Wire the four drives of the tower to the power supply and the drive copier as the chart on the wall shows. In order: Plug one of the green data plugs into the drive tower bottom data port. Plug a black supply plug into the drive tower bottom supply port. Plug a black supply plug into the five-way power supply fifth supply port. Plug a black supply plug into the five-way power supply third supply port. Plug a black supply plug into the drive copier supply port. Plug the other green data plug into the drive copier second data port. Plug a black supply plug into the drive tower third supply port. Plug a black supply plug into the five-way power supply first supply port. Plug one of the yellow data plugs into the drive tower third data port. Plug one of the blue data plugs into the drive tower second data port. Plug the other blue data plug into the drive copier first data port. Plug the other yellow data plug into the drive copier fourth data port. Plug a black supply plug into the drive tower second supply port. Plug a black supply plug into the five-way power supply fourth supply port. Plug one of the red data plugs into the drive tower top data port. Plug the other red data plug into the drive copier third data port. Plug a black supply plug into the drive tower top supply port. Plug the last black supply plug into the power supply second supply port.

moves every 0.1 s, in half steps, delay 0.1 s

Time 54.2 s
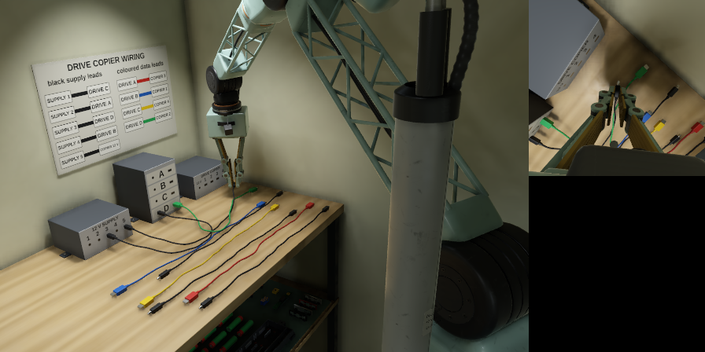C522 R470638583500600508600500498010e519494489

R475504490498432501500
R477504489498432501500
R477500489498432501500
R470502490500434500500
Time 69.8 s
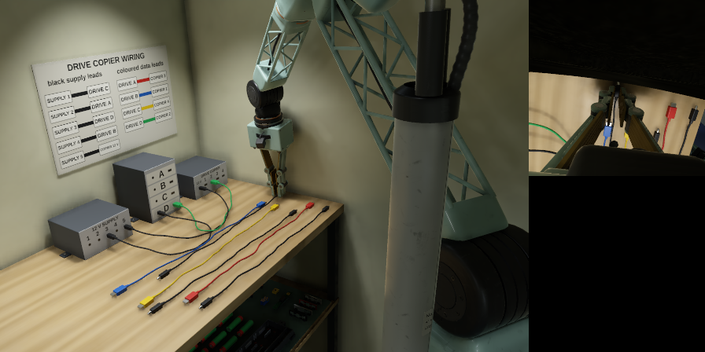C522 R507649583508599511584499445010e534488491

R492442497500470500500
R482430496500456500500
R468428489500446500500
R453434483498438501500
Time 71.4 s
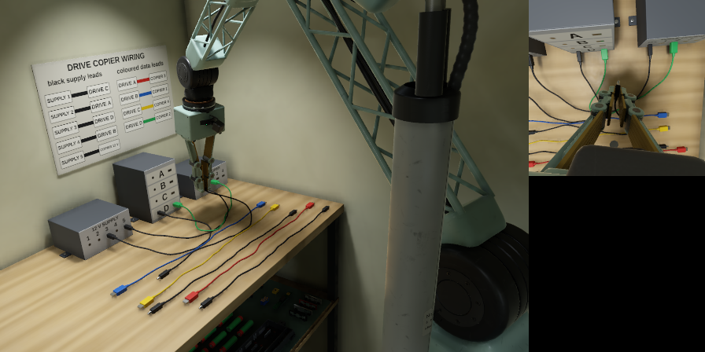C522 R448628549492599511572498570010e515476465

R404526456499476503500
R412524477499480503500
R433520496497486504500
R458510505
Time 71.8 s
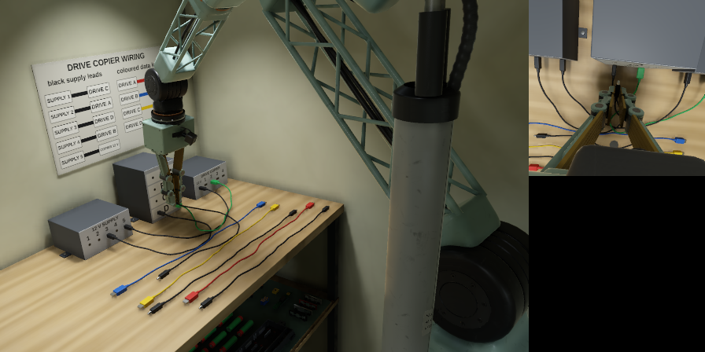C522 R428634541491599508559498581010e503481463

R481502507500498504500
hold
R501500502
hold
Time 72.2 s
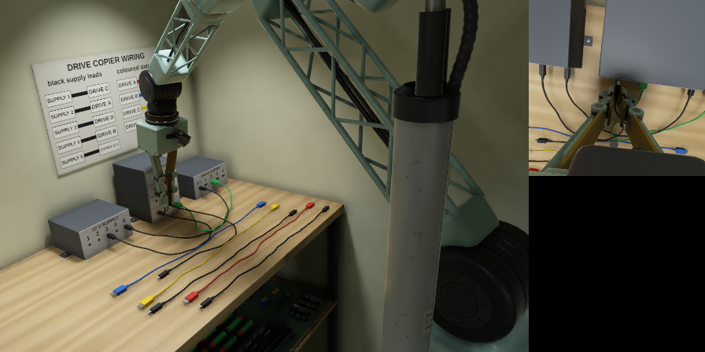C522 R424634542489599508557500582010e500484464

R498500501
R492500506
R486500512
R484500513
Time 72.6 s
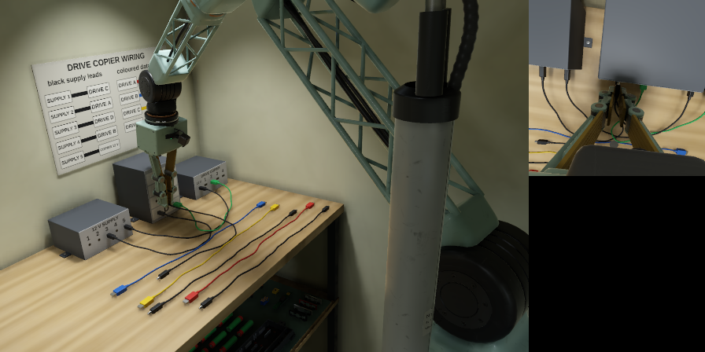C522 R423634542489599508557500582010e500485464

R487500509
R488500508
R486502512
R484502513
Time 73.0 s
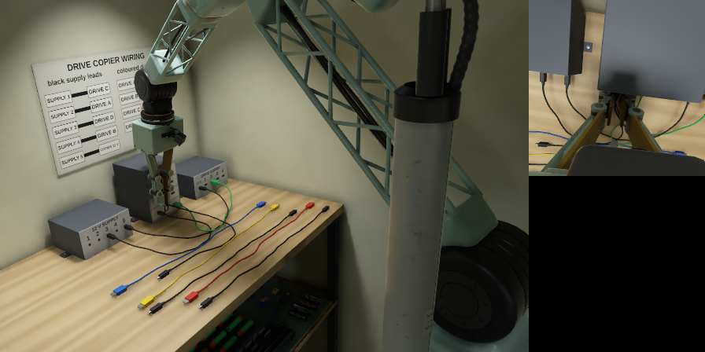C522 R420634544490599507557500582010e498487466

R482502513
hold
R489502510
hold
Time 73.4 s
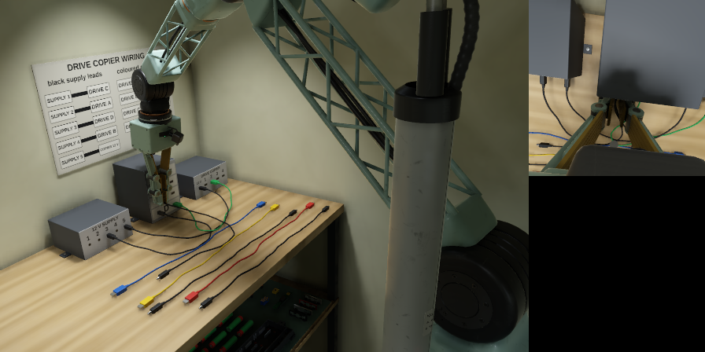C522 R419634545490599507557500582010e496489467

hold
R496502504
R502502499
R504502498
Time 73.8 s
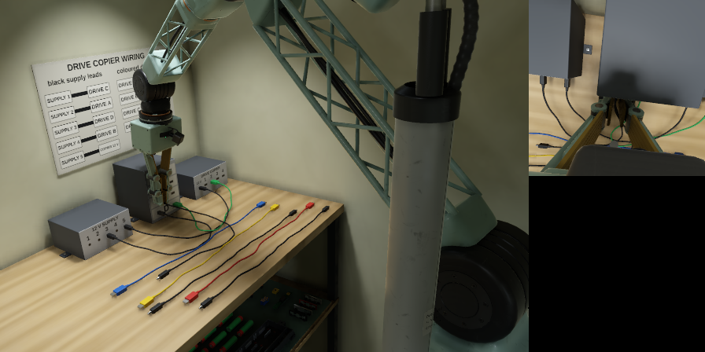C522 R419634545489599508557500582010e497488466

hold
hold
R500500500
R496498502500500500510
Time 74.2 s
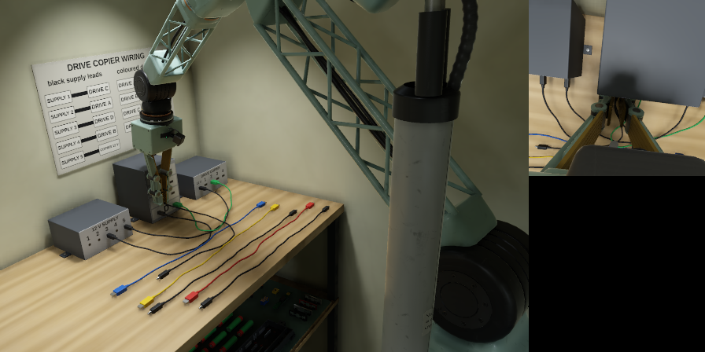C522 R419634544489599508557500582010e498487466

R498486501500500500505
R501472497500498500530
R510466479501488502500
R515474459500474500500
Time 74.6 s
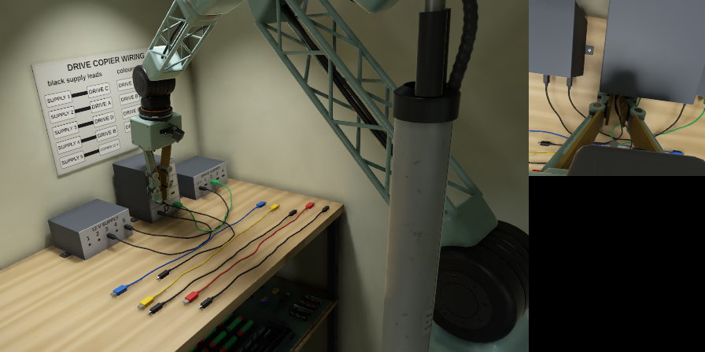C522 R419630544489599508556500583018e498486465

R524486432500458500500
R528490414499446498500
R528498405496440497500
R523508403496436496500
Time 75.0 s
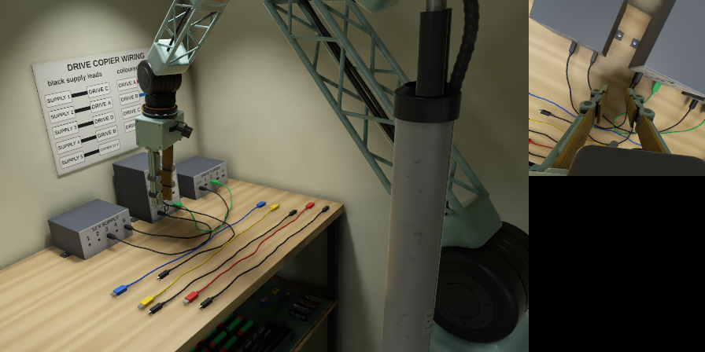C522 R425628528487599505525499597040e504478457

R519512403497434495500
R517514404497434495500
R519516403496436493500
R519516403496436493500
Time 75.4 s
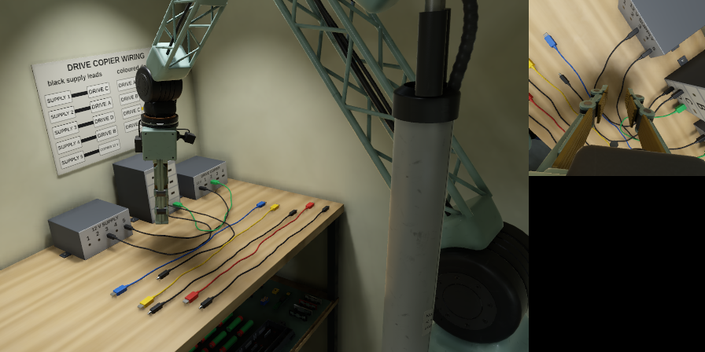C522 R429630507489599499476498597040e506471448

R516516402497434495500
R516518402499436494500
R517524409497444495500
R515528419498452496500
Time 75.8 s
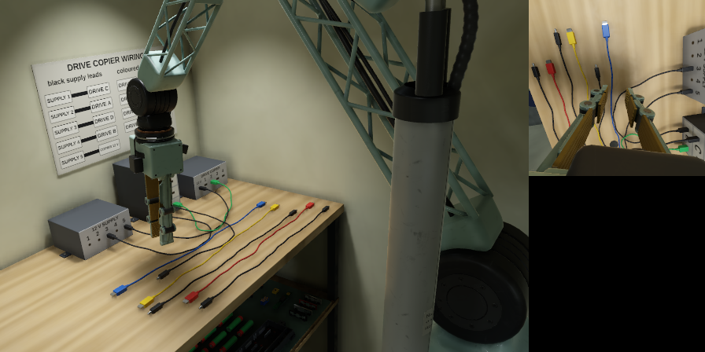C522 R432634486494600497434498575040e505468439

R511526441496464497500
R506520459496478497500
R503510483497490499500
R502502495
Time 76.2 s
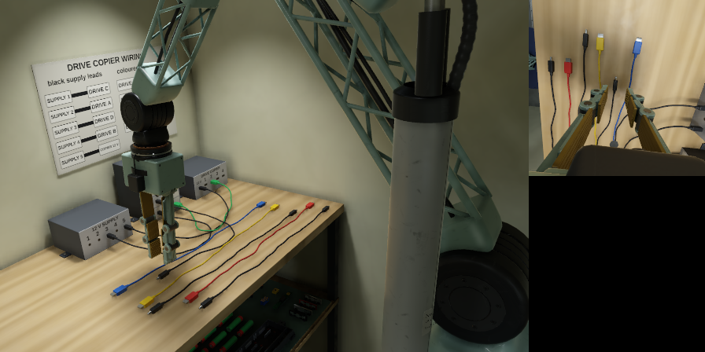C522 R435639475496600496418500557040e503467434

hold
hold
R502514499497500499482
R504528498
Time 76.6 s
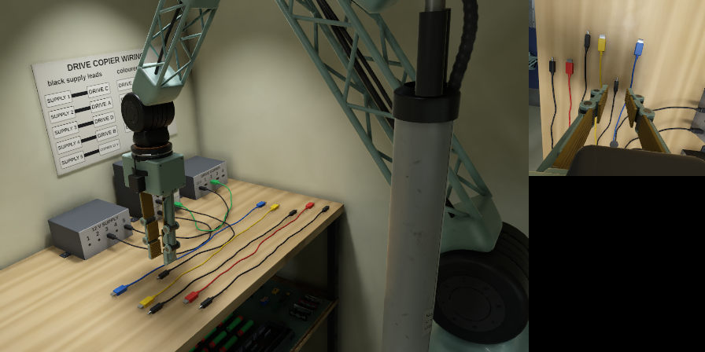C522 R435639475496600495418500557040e503467434

R502536499
R503534496
R502532499
R500528500
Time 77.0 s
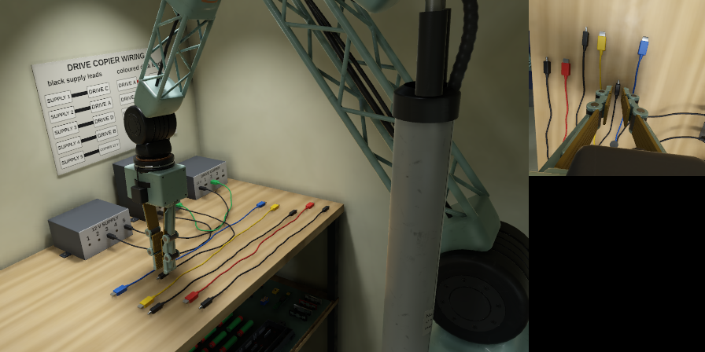C522 R435647474497600494418501557022e499470437

R500514500501498502500
hold
hold
R500502500500500500478
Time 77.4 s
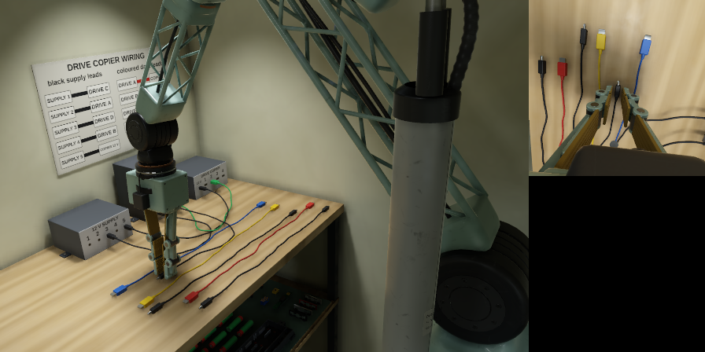C522 R435649474496600494417500556022e497472438

hold
R500500500
hold
hold
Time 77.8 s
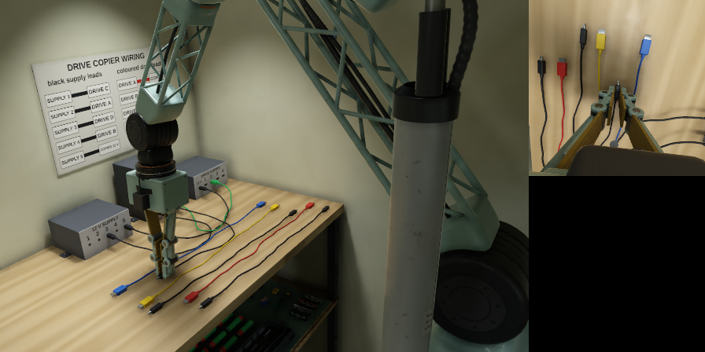C522 R435650474496600494417500556010e497472438

hold
R502484504500504500500
R501468506500508500500
R497450513500520500500
R485444519500534500500
